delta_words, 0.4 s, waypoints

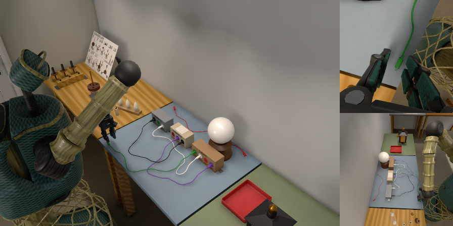R -441 1269 1452, 1 100 0, -75 1 -66, 34. Camera 1335, -3 61 79, 100 6 0

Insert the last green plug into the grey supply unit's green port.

R left 6 down 6 near 5 ccw 3
